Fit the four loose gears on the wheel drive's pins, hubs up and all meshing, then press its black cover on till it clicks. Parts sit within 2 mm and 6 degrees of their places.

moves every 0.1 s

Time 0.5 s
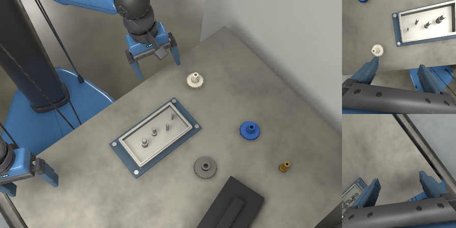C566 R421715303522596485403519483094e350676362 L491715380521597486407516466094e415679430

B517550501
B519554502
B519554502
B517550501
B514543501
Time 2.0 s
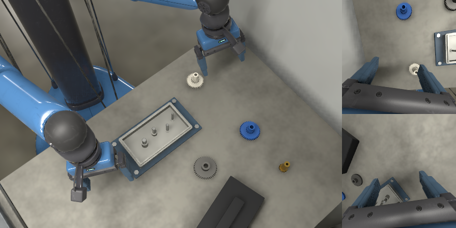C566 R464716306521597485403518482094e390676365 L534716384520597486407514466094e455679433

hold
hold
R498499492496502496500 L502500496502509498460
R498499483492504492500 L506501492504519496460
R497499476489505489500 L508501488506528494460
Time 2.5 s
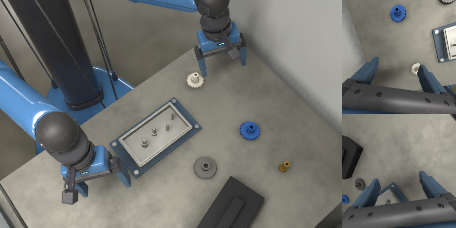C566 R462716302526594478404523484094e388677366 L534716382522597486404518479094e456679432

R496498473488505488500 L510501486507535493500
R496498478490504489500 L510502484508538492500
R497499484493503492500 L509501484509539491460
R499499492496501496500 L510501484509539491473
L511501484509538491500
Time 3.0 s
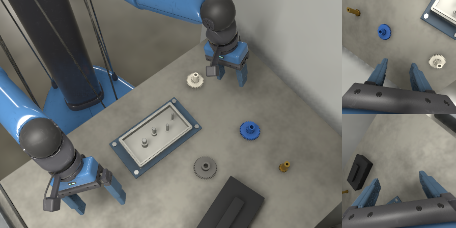C566 R461715292539584462408536485094e382678370 L540717373526595484423531556054e462680429

L511502484510538491500
R500500500 L510502484510538491500
L510501484511538491500
L509501485511538490500
L510501484511538490500
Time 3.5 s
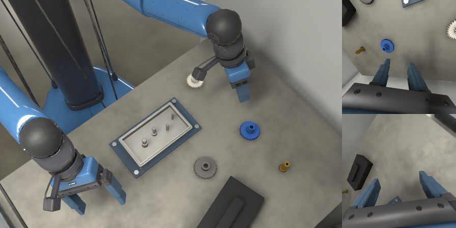C566 R461715292539584462408536485094e382678370 L545718365530594482480525595043e468680426

L510502484512538490500
L510501484512538490500
L510501485513537490500
L511501484513537490500
L510502484513537490500
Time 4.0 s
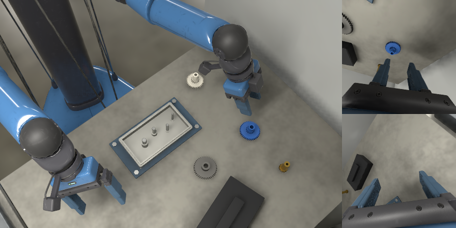C566 R461715292539584462408536485094e382678370 L552719355535591480557496582043e473680421

L510501484514537489500
L509501485514537489500
L510501484514537489500
L510501484515536489500
L510501484515536489500
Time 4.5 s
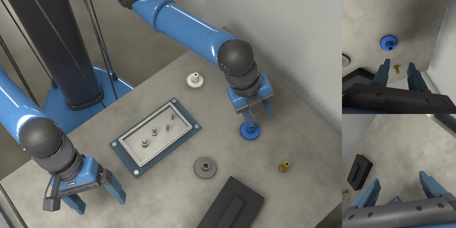C566 R461715292539584462408536485094e382678370 L557720346540589479591465522043e478679415

L510502485516536489500
L510502484516536489500
L510501484516536489500
L510501484516535488500
L510502484517535488500
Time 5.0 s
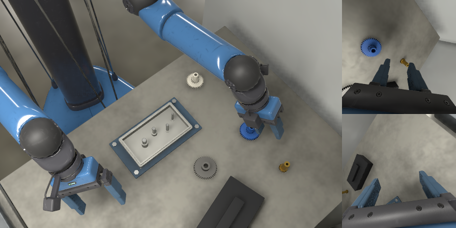C566 R461715292539584462408536485094e382678370 L563721337544587477571451450043e482678410

L510502484518535488500
L510502484518535488500
L510502485518535488500
L510502485518534488500
L509502484518534488500
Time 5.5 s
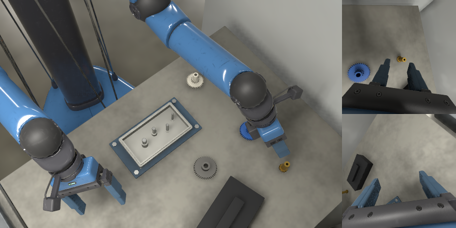C566 R461715292539584462408536485094e382678370 L568723328548584476511467406043e487676403

L509503484518534488500
L509504486518532488500
L509504487516528489500
L506505490512521492500
L504505493508514495500
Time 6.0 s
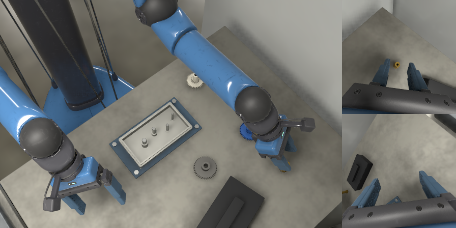C566 R461715292539584462408536485094e382678370 L572725322551582474461496408043e491673398

L501504497504507498500
hold
hold
L500499501
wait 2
L501499501
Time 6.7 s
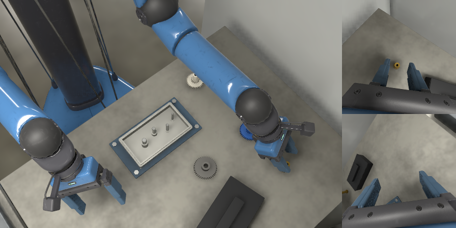C566 R461715292539584462408536485094e382678370 L573726321551582474455500411043e491673397

hold
hold
hold
L503506499
L507512498
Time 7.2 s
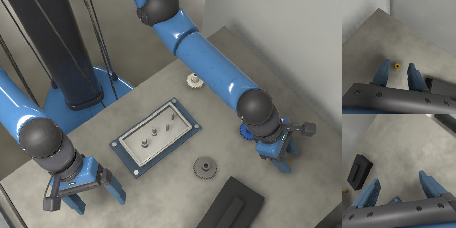C566 R461715292539584462408536485094e382678370 L574728321551582474455500411043e492673397

L507517498
L505519498
L502517499500500499500
L500512500
L499506501
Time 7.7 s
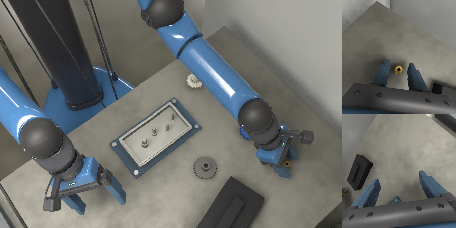C566 R461715292539584462408536485094e382678370 L576736320552581474455500410043e494671395

hold
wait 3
L500500500
L500500500500500500460
L500499500500500500460
L500499500500500500460
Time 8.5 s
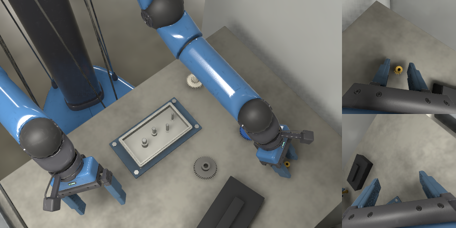C566 R461715292539584462408536485094e382678370 L576736320552581474455500411039e494671394

hold
L500500500500500500468
hold
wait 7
L500501499
hold
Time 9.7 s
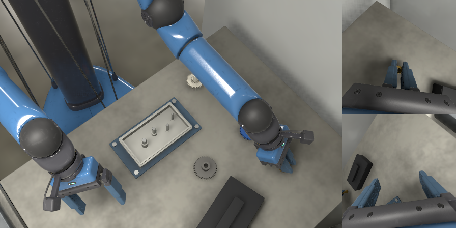C566 R461715292539584462408536485094e382678370 L576736320552581474455500411013e495671394

hold
hold
L498489501
L494478503
L481472508500502500500
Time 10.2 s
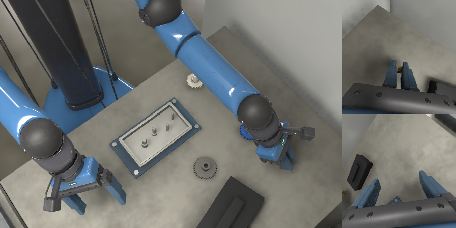C566 R461715292539584462408536485094e382678370 L574730321552581474455500411013e493672396

L467472515500503500500
L458477520500504500500
L454484521500505500500
L452491521500505500500
L452494521500505500500
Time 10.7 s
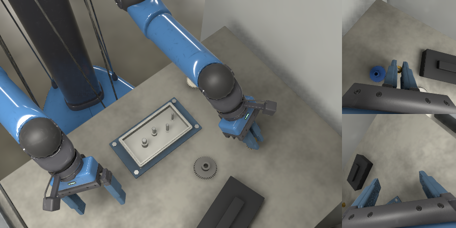C566 R461715292539584462408536485094e382678370 L550721332549581470447500415013e477679413

L452496521500505500500
L451496521500505500500
L451497522500506500500
L451497522500506500500
L451498522500505500500
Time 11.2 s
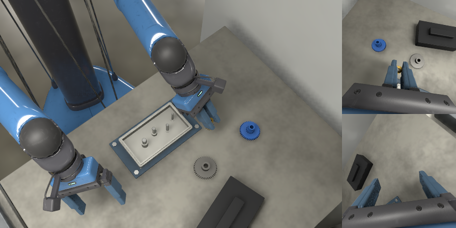C566 R461715292539584462408536485094e382678370 L523719344546581465439500421013e464679435

L452500521500505501500
L455502520500505501500
L460504518500505500500
L471508512
L484510507500502501500
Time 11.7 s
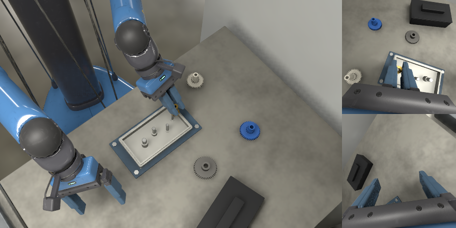C566 R461715292539584462408536485094e382678370 L503721353544581461433500425013e463675454

L493507503
L498502500500500500500
hold
L500500500
hold
L499502500
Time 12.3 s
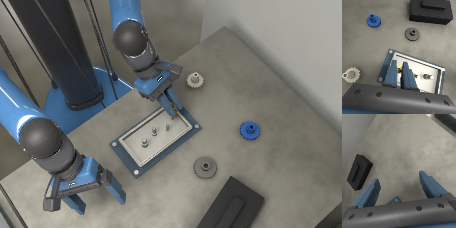C566 R461715292539584462408536485094e382678370 L502722354543581461433500426013e464674455

L499504500
L500505500
L500506500
L500505500
L500505500499500500500
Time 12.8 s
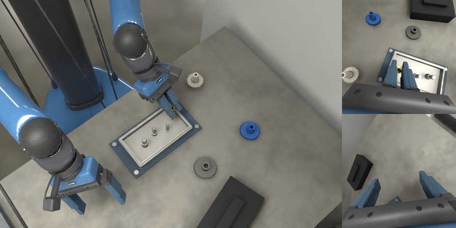C566 R461715292539584462408536485094e382678370 L502725354543581461433500426013e464674455

L500505500
L500506499
L500505499
L500504499
L500505499
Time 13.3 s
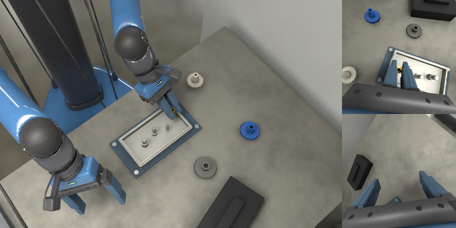C566 R461715292539584462408536485094e382678370 L502728354543581461433500426013e464674455

L500505499
L500505499
L500505499
L500505499
L500505499
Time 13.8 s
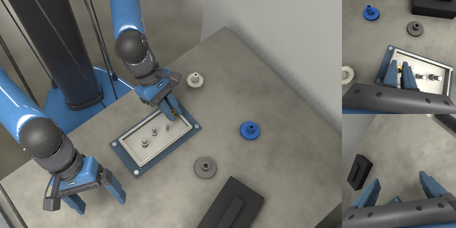C566 R461715292539584462408536485094e382678370 L502731354543581461433500426013e464675455

L500505499
L500505499
hold
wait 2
L500501499500500500516
hold
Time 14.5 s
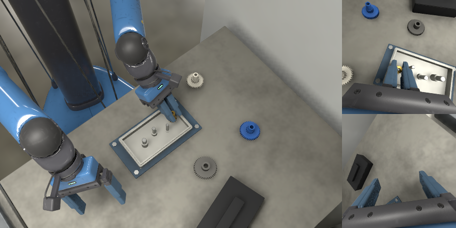C566 R461715292539584462408536485094e382678370 L502733354543581461433500426013e464675455

hold
hold
L500500501
hold
hold
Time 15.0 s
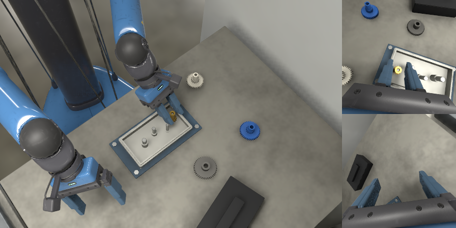C566 R461715292539584462408536485094e382678370 L502733354543581461433500426029e464675455

hold
hold
hold
L500487500
L501475502500499500500
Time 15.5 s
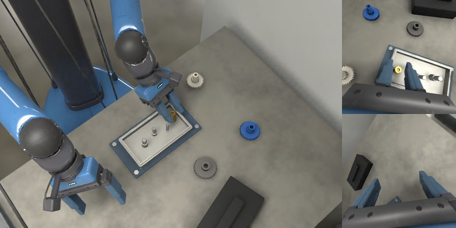C566 R461715292539584462408536485094e382678370 L502729354543581461433500426029e464675455

L507472516501492502500
L514477531502484504500
L520488544502477504500
L523499551502473504500
L523505551502474503500
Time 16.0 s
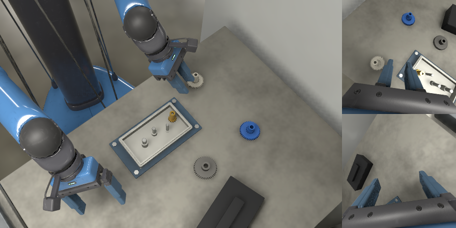C566 R461715292539584462408536485094e382678370 L511722374548585480464499407029e457672460

L520508546502476501500
L514510533501482500500
L509511519501489499500
L504507509
hold
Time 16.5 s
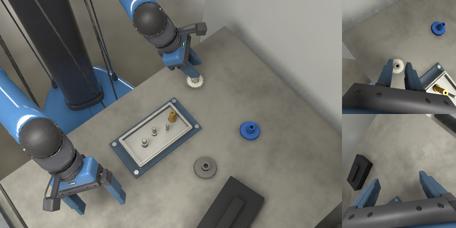C566 R461715292539584462408536485094e382678370 L517726387551586493487500401029e449670461

hold
hold
L503507500500500500513
L506513499
L506517499
L504519500
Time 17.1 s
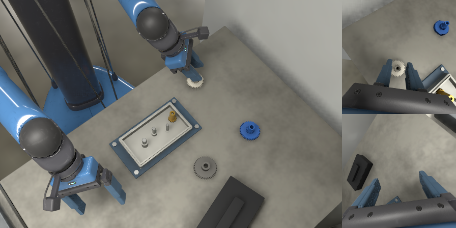C566 R461715292539584462408536485094e382678370 L519730387551586493487500401033e449671459

L502516500
L500511500
L499506500
hold
L500500500
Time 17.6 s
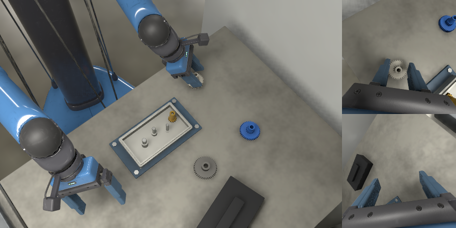C566 R461715292539584462408536485094e382678370 L519737387551586493487500401042e449671458

hold
L500500500500500500460
L500500500500500500460
L500500500500500500460
L500500500500500500460
hold
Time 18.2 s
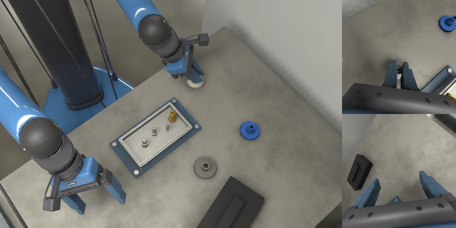C566 R461715292539584462408536485094e382678370 L519737386551586493487500401014e449671458

hold
hold
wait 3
L499488500
L498476496500501500500
L492470483500507500500
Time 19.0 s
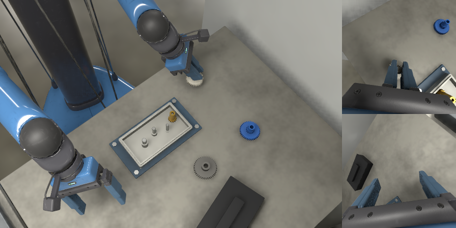C566 R461715292539584462408536485094e382678370 L519732386551586493486500401013e449671459

L486469470500514500500
L481475460500519500500
L478484454500522501500
L476490451500524501500
L476494450500524500500
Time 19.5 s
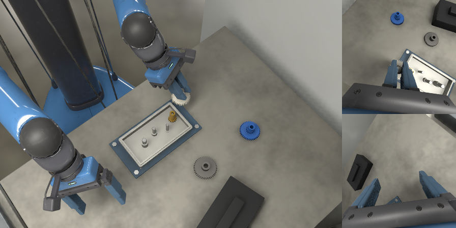C566 R461715292539584462408536485094e382678370 L507720362544586474448501415013e460674455

L476498454499522500500
L479502460499520501500
L485506472500514501500
L492509484500508500500
L497507494
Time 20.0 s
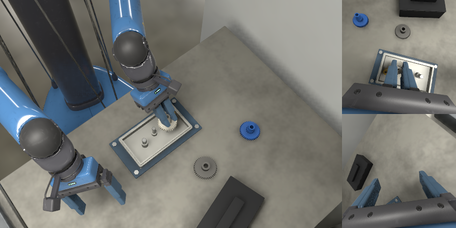C566 R461715292539584462408536485094e382678370 L499722346536586463428501431013e465677446

hold
hold
hold
L500500500
L500502500
L500504500
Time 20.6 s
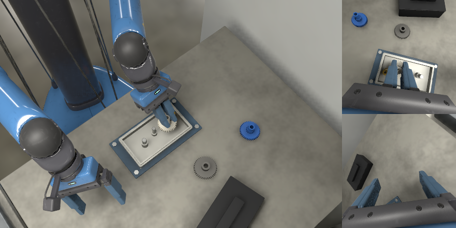C566 R461715292539584462408536485094e382678370 L498723346536586463427500431013e465677446

L500505500
L500505500
L500505500
L500505500
L500505500
